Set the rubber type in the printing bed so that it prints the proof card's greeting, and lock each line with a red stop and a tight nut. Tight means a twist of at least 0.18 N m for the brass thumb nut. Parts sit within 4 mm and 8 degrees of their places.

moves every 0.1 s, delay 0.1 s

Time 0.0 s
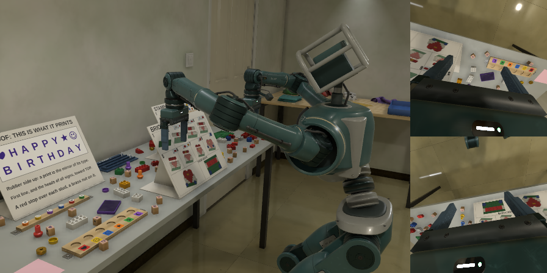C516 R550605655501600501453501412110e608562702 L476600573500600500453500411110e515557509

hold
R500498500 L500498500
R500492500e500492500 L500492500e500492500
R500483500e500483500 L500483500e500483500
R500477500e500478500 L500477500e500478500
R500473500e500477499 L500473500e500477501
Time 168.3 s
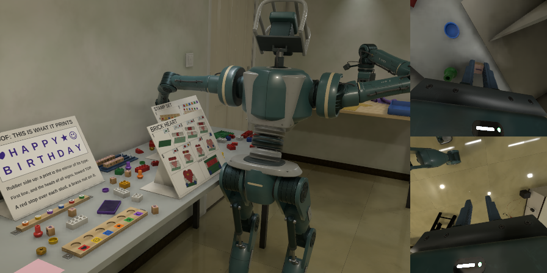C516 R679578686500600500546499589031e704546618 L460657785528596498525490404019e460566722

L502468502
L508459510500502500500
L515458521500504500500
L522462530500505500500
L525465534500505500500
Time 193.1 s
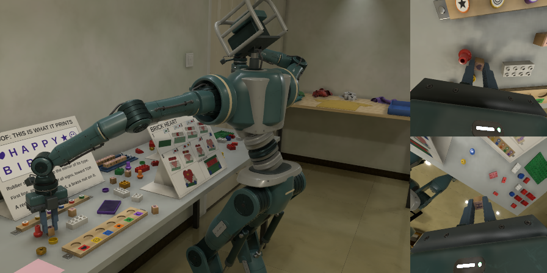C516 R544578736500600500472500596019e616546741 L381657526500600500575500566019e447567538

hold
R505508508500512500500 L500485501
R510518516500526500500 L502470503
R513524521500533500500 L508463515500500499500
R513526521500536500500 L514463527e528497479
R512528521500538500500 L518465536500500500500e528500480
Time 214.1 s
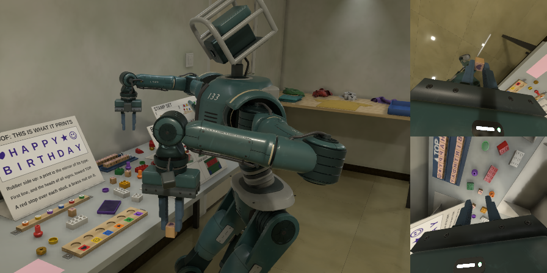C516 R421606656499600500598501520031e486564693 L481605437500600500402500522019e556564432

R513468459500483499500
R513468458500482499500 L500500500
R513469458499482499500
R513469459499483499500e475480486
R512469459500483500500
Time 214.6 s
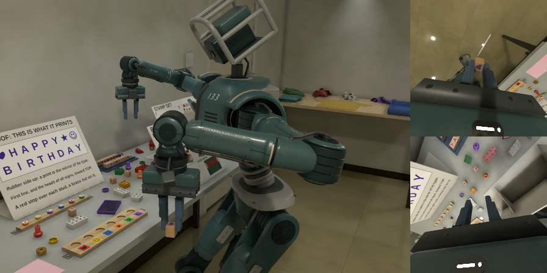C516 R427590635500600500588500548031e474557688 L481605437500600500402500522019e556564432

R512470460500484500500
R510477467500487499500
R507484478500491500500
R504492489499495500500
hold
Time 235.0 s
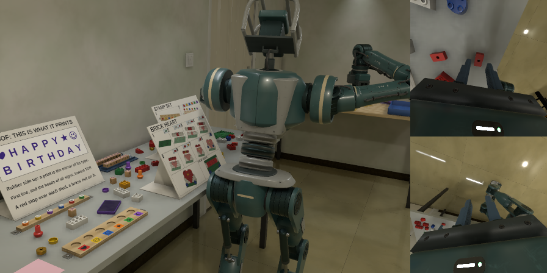C516 R663578663500600500505500400031e691549597 L572654767500600499587500451034e507584731

L500516499
hold
L500501500
L500500500500499500476
hold
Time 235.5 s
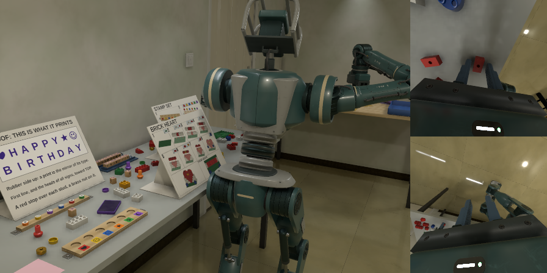C516 R663578663500600500505500400031e691549597 L572658767500600500588500452026e508586730

hold
hold
hold
hold
L499485499501500500500
L497470497
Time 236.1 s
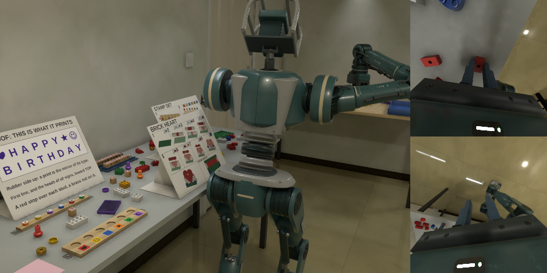C516 R663578663500600500505500400031e691549597 L572657767500600499588500452020e507585730

L489462487501501500500
L478463476501502500500e461480497
L467468472501502499500e452481492
L460474471500502500500
L457478471
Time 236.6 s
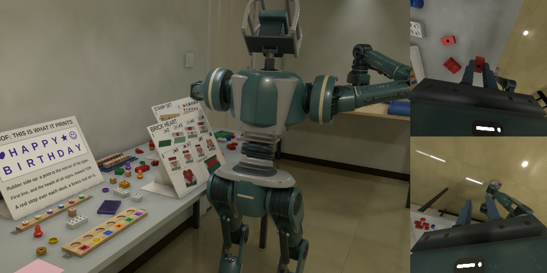C516 R663578663500600500505500400031e691549597 L558638756501600503586501449020e487576728

L456478471499501501500
L456478471499502500500
L456479472
L456479472
L455479472
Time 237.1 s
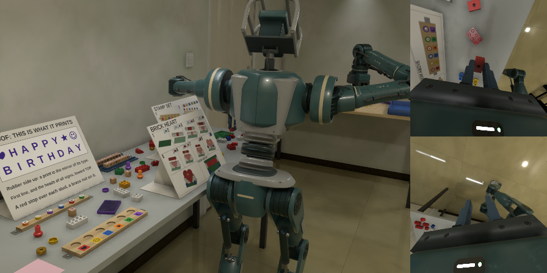C516 R663578663500600500505500400031e691549597 L534626741501600503585501448020e462570715

L455480472499500501500
L454480473
L454481473499499501500
L453481473499498500500
L453482473499498500500
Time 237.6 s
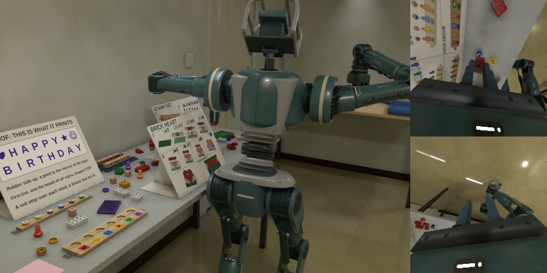C516 R663578663500600500505500400031e691549597 L511616729500600503586502448020e442563689

L453482473498498500500e481494440
L453483474498497501500e486499440
L453484474498496500500e492499439
L452484474498496500500e497499440
L452484474498496500500
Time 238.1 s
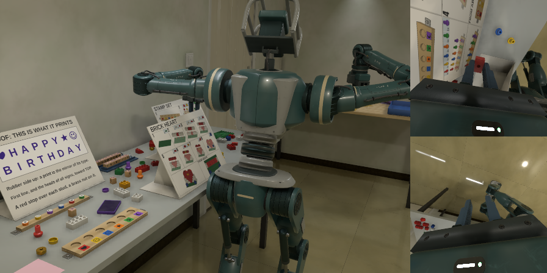C516 R663578663500600500505500400031e691549597 L482606714500600501589500454020e435561656

L452484475498496500500e507491448
L452485475498496501500
L452485475498495501500
L451486476498495500500
L450491479498496500500
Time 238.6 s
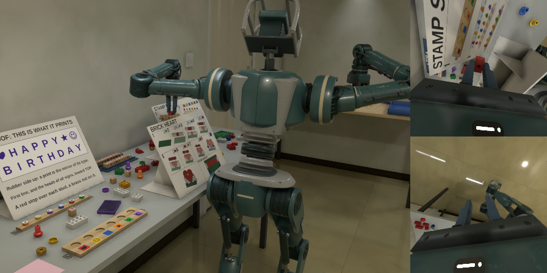C516 R663578663500600500505500400031e691549597 L458599703500600498592499461020e439558631

L449498484499497500500e507504482
L451513494500499500500e503507491
L454527503501502500500e499510501
L458536509501504500500
L462540512501504501500
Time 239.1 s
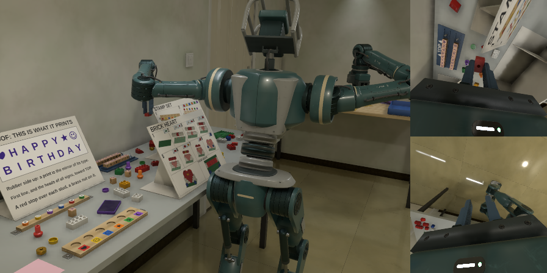C516 R663578663500600500505500400031e691549597 L430607700502600498592497461020e440562628

L464543512501504501500
Re500500500 L466544513501504501500e494513517
L467545514502504501500e494517519
L468546514501503501500e494516522
L470546514501503502500
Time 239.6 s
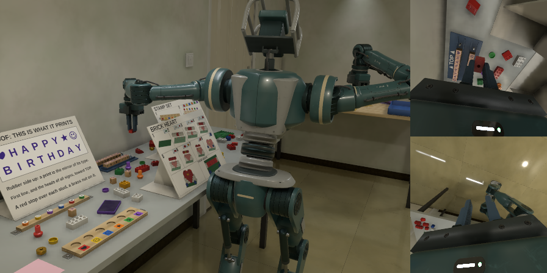C516 R663578663500600501505501400031e691548597 L413628706502600499590498456020e437569637

L472545514501503502500
L477536511501503501500
L484526509501502501500
L492513506
hold
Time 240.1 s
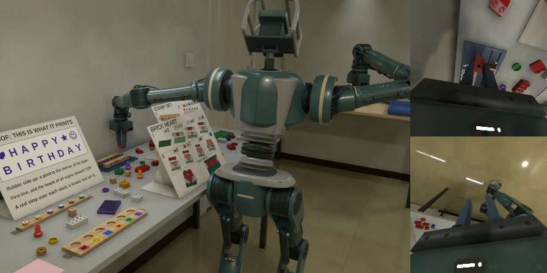C516 R663578663500600500505500400031e691549597 L401647712500600500588500452020e436573648

L500500501
hold
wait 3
L501501500
hold
hold
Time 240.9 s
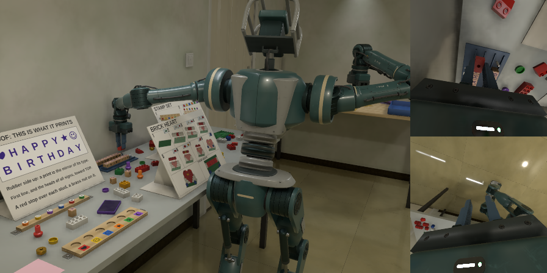C516 R663578663500600500505500400031e691549597 L401647712500600500588500452020e436573648

hold
L500504499
L501509498e501506499
L501512499e501508500
L500514500
L500515500
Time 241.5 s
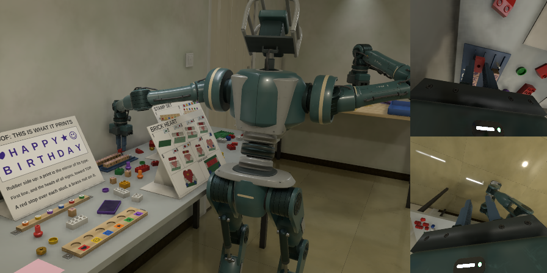C516 R663578663500600500505500400031e691549597 L402651712500600500588500452020e436576648

L500514500
L500509500
hold
L500500500
hold
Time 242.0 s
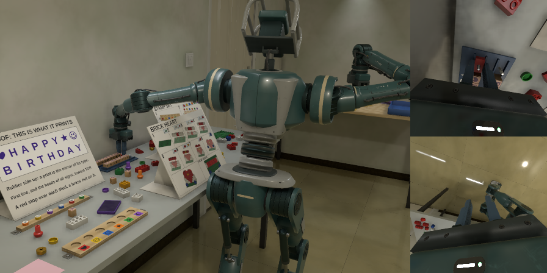C516 R663578663500600500505500400031e691549597 L401656712500600500588500452020e436577649

L500500500500500500512
hold
hold
hold
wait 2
L501485500
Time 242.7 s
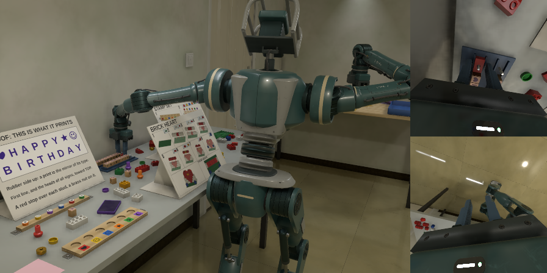C516 R663578663500600500505500400031e691549597 L401656712500600500588500452032e436577649

L503469499499499500500
L512458498499497499500e501487485
L521453497499494498500e502488482
L526452496499492498500e503485480
L528452495499491498500e503485482
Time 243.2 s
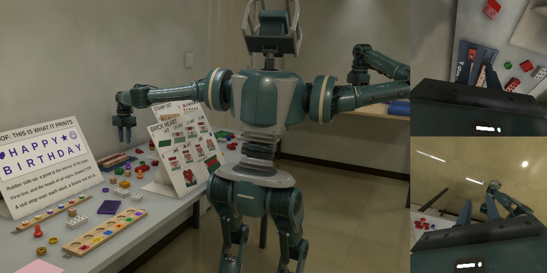C516 R663578663500600500505500400031e691549597 L409634710502600499591498459032e437570641

L528452494499491498500e503488485
L529452493499493498500e503489487
L530454491498496498500e503489487
Re500500500 L531456487497499499500e504486488
L535462483496505500500e506477485
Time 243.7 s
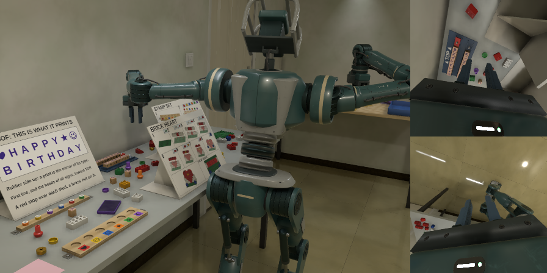C516 R663578663500600500505500400031e691549597 L427607704503600496594496467032e438563633

L540469480495511500500e507477485
L545481480494520500500e506486488
L549494485494527501500e503495494
L549505500496528500500e497500507
L547512516499525499500e491504521
